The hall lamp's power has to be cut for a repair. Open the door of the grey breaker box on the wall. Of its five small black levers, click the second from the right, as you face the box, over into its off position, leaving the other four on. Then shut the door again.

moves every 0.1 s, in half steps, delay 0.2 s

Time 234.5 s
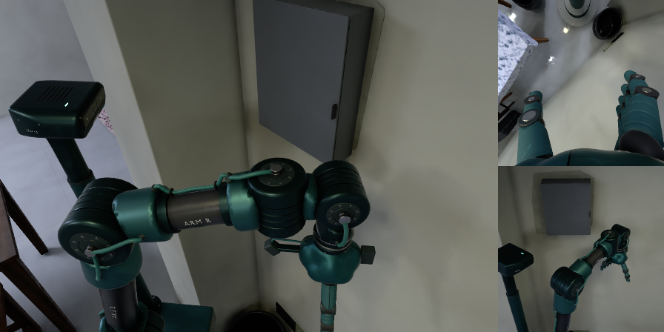C539 R527643334500600500512500599126t500424645i535574647m512574647r488574647l465574647

hold
R501488506500494492500t500503500i500496500m500496500r500496500l500496500
R501472514500486478500t500507500i500493500m500493500r500493500l500493500
R498458523500482467500t500510500i500490500m500490500r500490500l500490500
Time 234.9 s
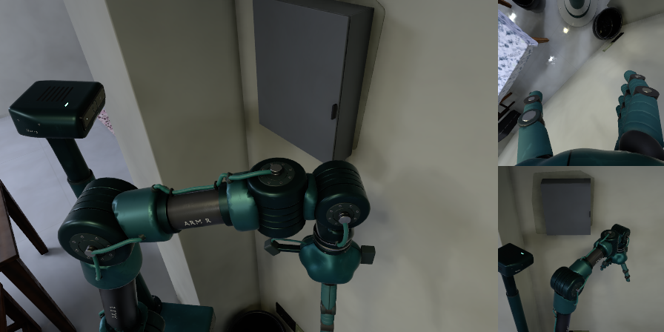C539 R527643335500600500512500599126t500424645i535574647m512574647r488574647l465574647

R499456527502480465500t500510499i500490499m500490499r500490499l500490499
R500454531502478465500t500509499i500490499m500490499r500490499l500490499
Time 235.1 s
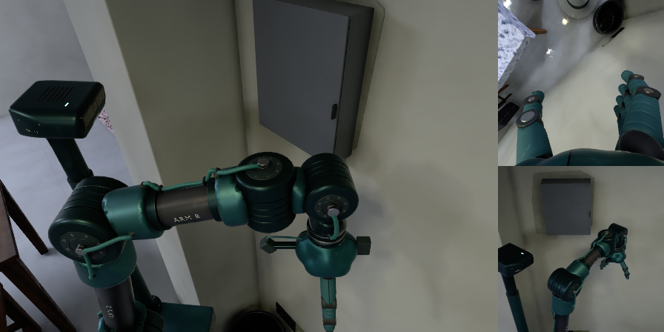C539 R528641336507600500508500600124t500427645i535570647m512570647r488570647l465570647

R500454531503478465500t500508500i500490500m500490500r500490500l500490500
R500454531503478465500t500507499i500490500m500490500r500490500l500490500
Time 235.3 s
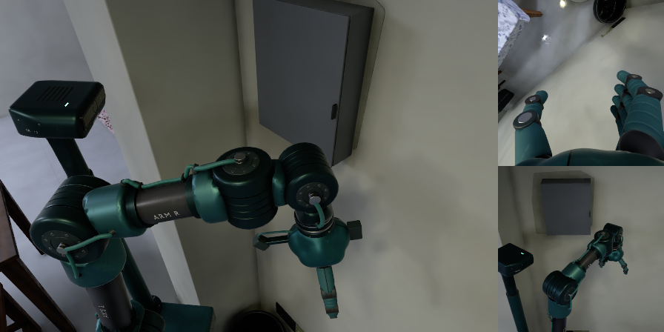C539 R528635339522598501499499600108t500435645i535561647m512561647r488561647l465561647

R502454530505480462500t500507499i500489500m500489500r500489500l500489500
R500452533505480464500t500507499i500488500m500488500r500488500l500488500
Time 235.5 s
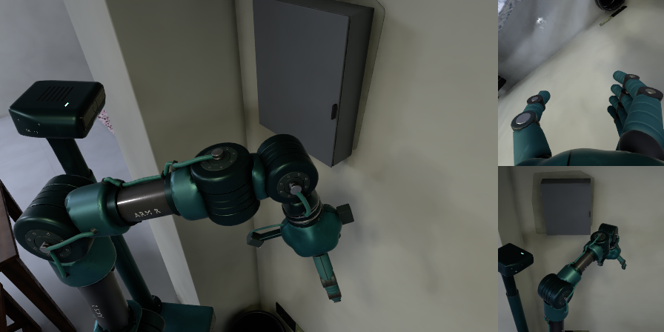C539 R528630342533594504491499600099t500439645i535555647m512555647r488555647l465555647

R500452533507480464500t500508500i500488500m500488500r500488500l500488500
R500450533507480464500t500509500i500488500m500488500r500488500l500488500
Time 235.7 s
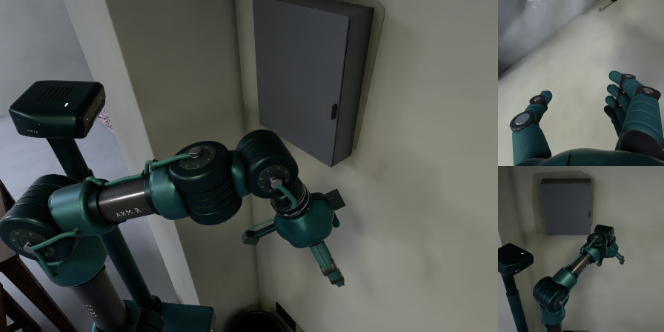C539 R528625346545589508484499599088t500442645i535549646m512549646r488549646l465549646

R498452533508480466500t500510500i500488500m500488500r500488500l500488500
R498452533508480468500t500511500i500488500m500488500r500488500l500488500
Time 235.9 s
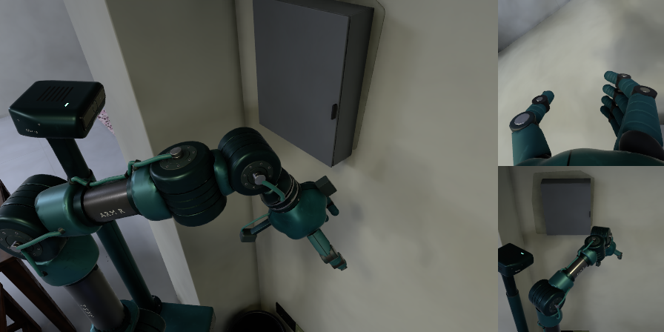C539 R529620349555583514477499597078t500445645i535542647m512542647r488542647l465542647

R498450535510480468500t500511500i500488500m500488500r500488500l500488500
R498452535512480467500t500511500i500488500m500488500r500488500l500488500
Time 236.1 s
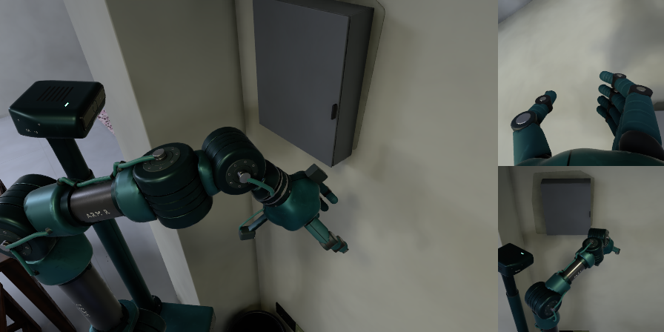C539 R529616352561577518472500596069t500449645i535536647m512536647r488536647l465536647

R498450535512480467500t500511500i500488500m500488500r500488500l500488500
R498452533512482469500t500512500i500493500m500493500r500493500l500493500
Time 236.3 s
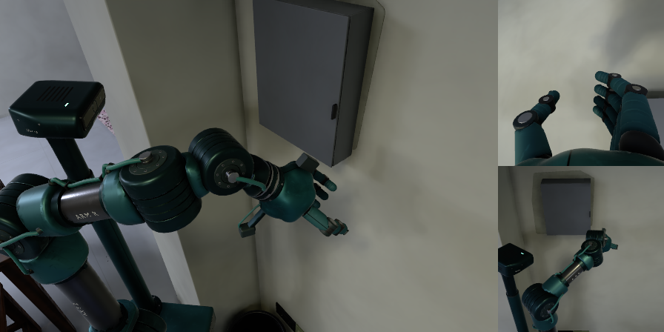C539 R529610356569567527464501593054t500456645i535528647m512528647r488528647l465528647

R496450533514482469500t500512500i500495500m500495500r500495500l500495500
R496452533514480469500t500512500i500496500m500496500r500496500l500496500
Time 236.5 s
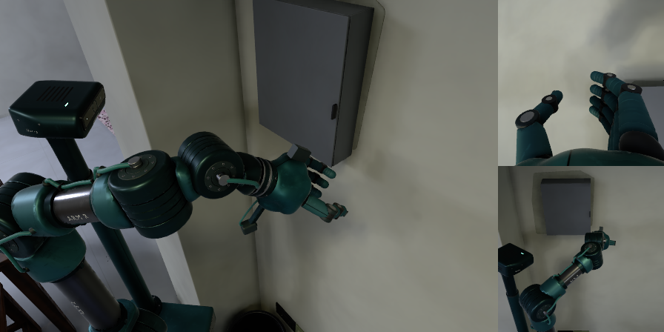C539 R529606359573560532459501591045t500460645i535522647m512522647r488522647l465522647

R496452533515480471500t500513500
R494452532517480472500t500513500
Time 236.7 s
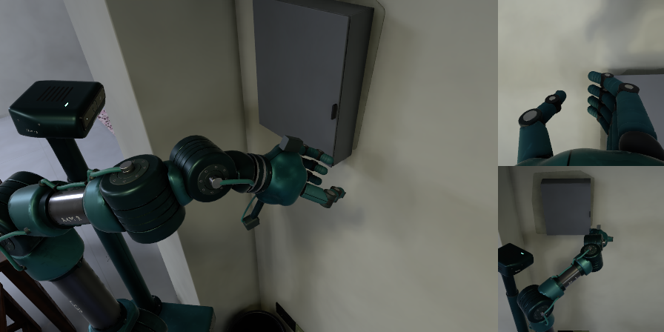C539 R528599363578548541452502588033t500467645i535518647m512518647r488518647l465518647

R493450530519480472500t500504499i500498500m500498500r500498500l500498500
R493452530521480474500t500511496i500495499m500495499r500495499l500495499
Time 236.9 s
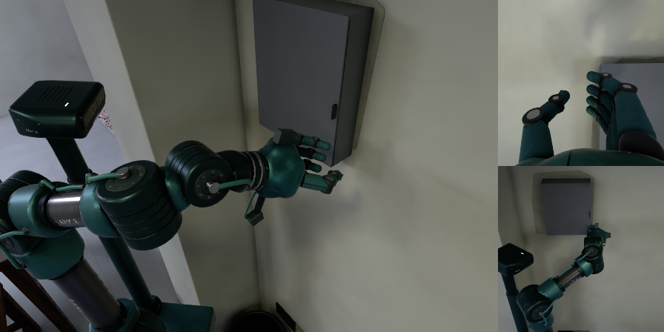C539 R528594367579537549446502584025t500473645i535516647m512516647r488516647l465516647

R493454530521480474500t500503500i500501500m500501500r500501500l500501500
R489454527524478475500t500503500i500500499m500500499r500500499l500500499
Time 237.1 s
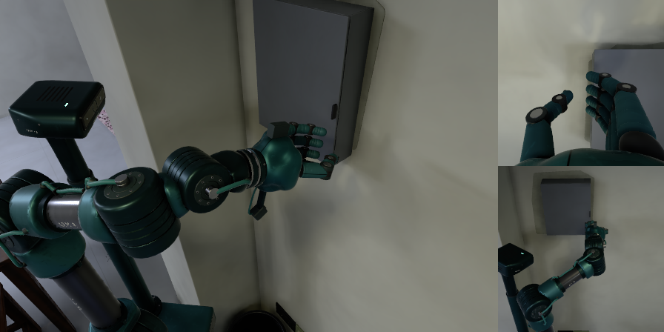C539 R527589370578526557441502581020t500477645i535515647m512515647r488515647l465515647

R488454523526478477500t500509497i500498499m500498499r500498499l500498499
R495464519521482484500t500500501i500501500m500501500r500501500l500501500
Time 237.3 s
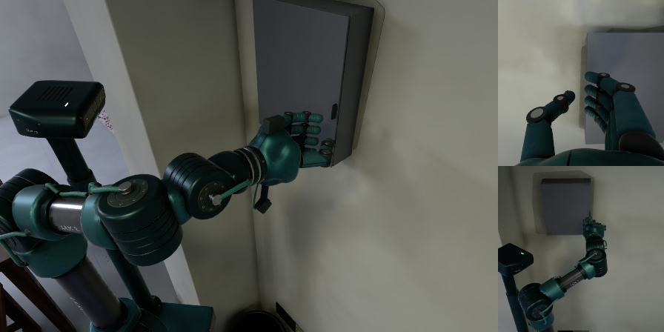C539 R526584374576515564436502576016t500481643i535514646m512514646r488514646l465514646

R506482519t500501500i500500501m500500501r500500501l500500501
R510496512t500498502i500502501m500502501r500502501l500502501
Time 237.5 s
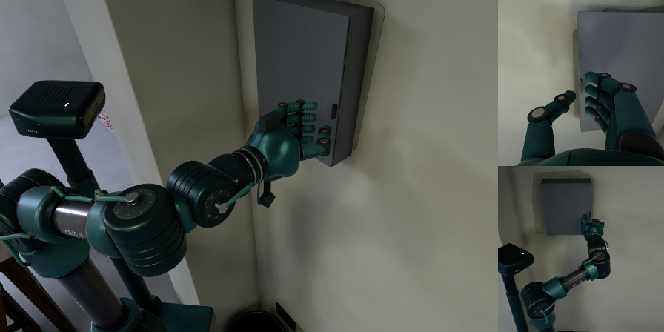C539 R525579376571503570430500572012t500483643i535514646m512514646r488514646l465514646

R505500507t500499501
hold
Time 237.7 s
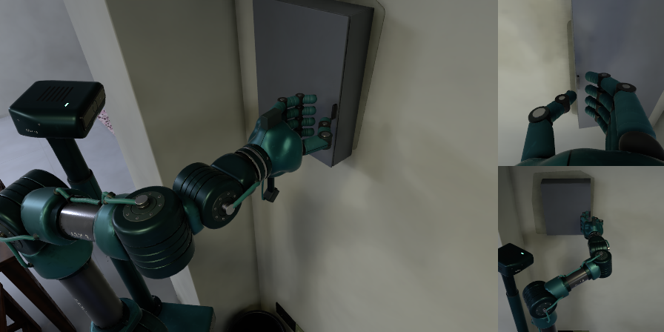C539 R525577378570500572428500570014t500483643i535515646m512515646r488515646l465515646

hold
R504500501
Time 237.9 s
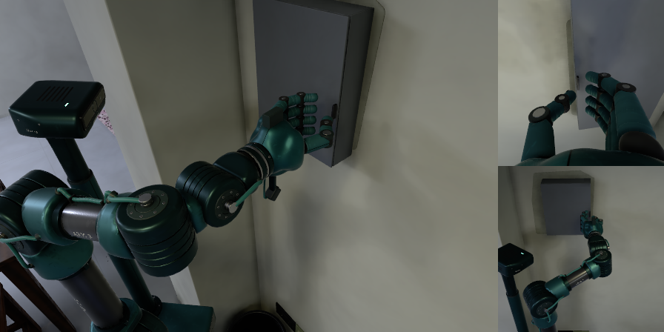C539 R526577378570500572428500570015t500482644i535515647m512515647r488515647l465515647

R523502516
R540506531t500502500i500498500m500498500r500498500l500498500
R539506531t500505500i500495500m500495500r500495500l500495500
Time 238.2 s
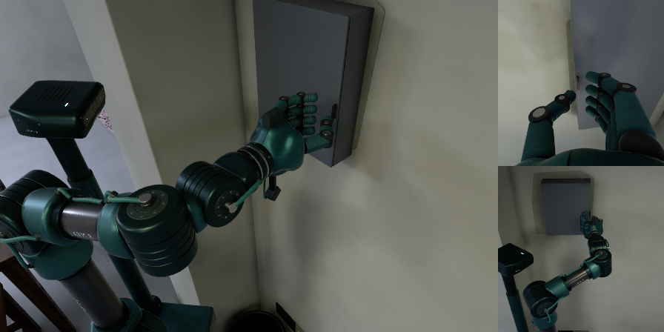C539 R526577378570500572428500570015t500482644i535515647m512515647r488515647l465515647

R522502518
R509500506t500505500i500495500m500495500r500495500l500495500
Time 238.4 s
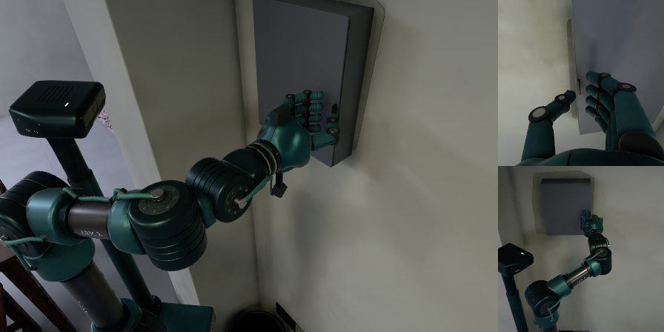C539 R530578381570500572428500570015t500482644i535515647m512515647r488515647l465515647

Rt500505500i500495500m500495500r500495500l500495500
Rt500505500i500495500m500495500r500495500l500495500
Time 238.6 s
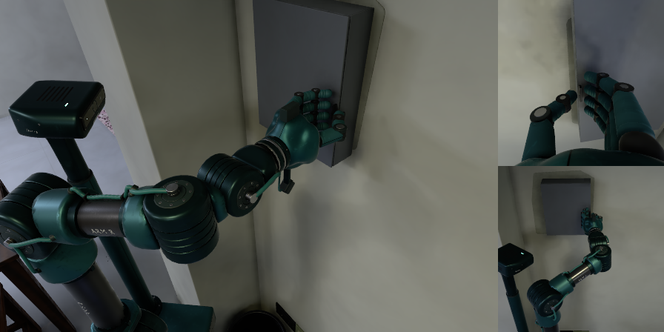C539 R533578383570500572428500570009t500485644i535512647m512512647r488512647l465512647

Rt500505500i500495500m500495500r500494500l500494500
Rt500502499i500499499m500499499r500499499l500499499
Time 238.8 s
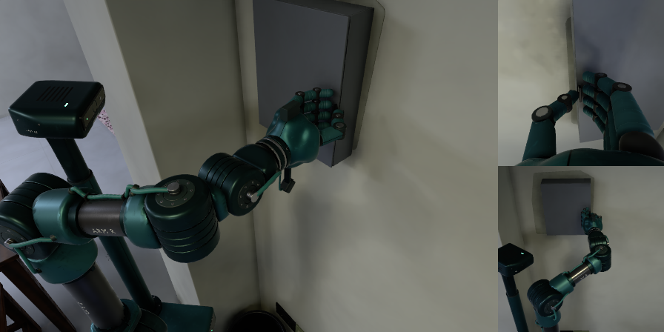C539 R533578383570500572428500570005t500487644i535510647m512510647r488510647l465510647

R504500501500502500500t500508496i500498498m500497498r500497498l500499498
Rt500513493i500497498m500495497r500495497l500497498
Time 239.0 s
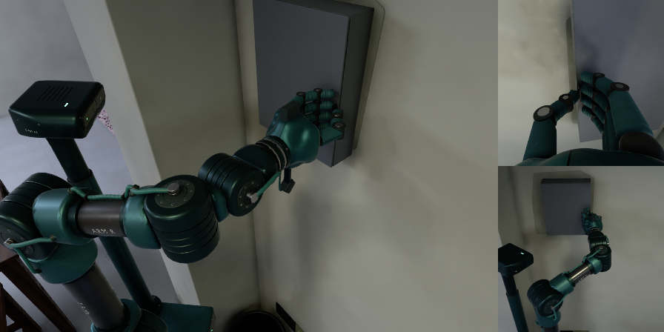C539 R533578383570500572428500570002t500488645i535507647m512508647r488508647l465507647

Rt500514492i500496498m500493497r500494497l500496498
R502500502500500500500t500513494r500493498
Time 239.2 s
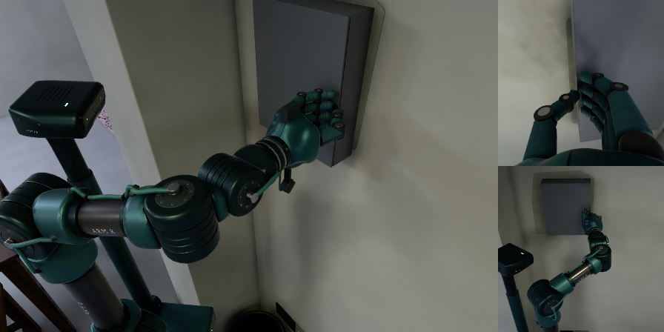C539 R533578383570500572428500570002t500489645i535506646m512508647r488508647l465506646

R498500498
R493500495500504500500
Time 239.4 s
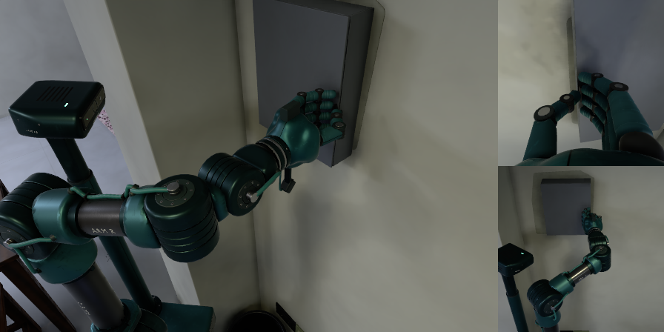C539 R533578383570500571429500570000t500490643i535504645m512508646r488508646l465504645

R482500489500508500500
R468500484500512500500i500499500m500492497r500492497l500499500
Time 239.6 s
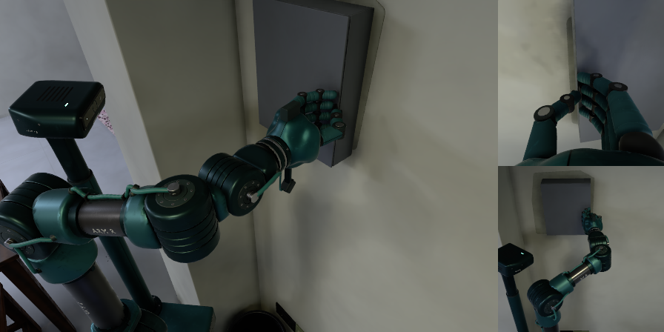C539 R533578383570500572428500570000t500491643i535502644m512508646r488508646l465503644

R450500475500516500500
R431500470500524500500
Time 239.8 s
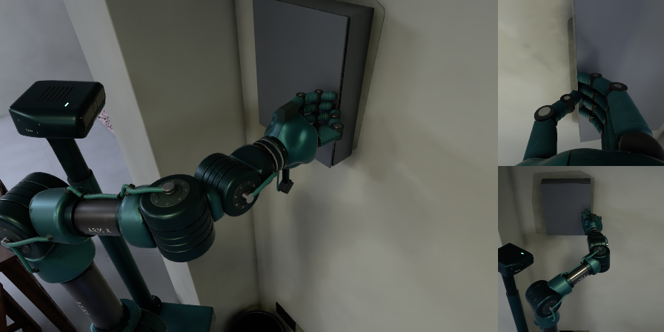C539 R532578382572500570430500572000t500491643i535502644m512508646r488508647l465503644

R417500469500528500500
R410500474500530500500
